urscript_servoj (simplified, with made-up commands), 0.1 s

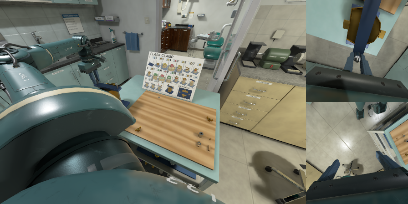R joints -20 138 36 111 -46 80 -139, 383 -244 325, 0 0 -100, 0 100 0, 110. L joints 65 110 -71 67 -81 89 -100, 189 738 188, 0 0 -100, -86 -51 0, 19. Torso joints 439. Base. Head 50 40. Camera 83 64 516, 49 59 -65, 77 -64 0
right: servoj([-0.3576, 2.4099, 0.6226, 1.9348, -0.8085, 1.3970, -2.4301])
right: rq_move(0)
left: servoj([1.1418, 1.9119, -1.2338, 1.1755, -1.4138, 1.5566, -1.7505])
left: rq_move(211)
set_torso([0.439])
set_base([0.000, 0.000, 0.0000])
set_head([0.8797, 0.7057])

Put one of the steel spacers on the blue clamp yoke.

right: servoj([-0.3600, 2.4137, 0.6243, 1.9321, -0.8069, 1.3970, -2.4297])
left: servoj([1.1410, 1.9074, -1.2437, 1.1779, -1.4110, 1.5460, -1.7715])
left: rq_move(223)
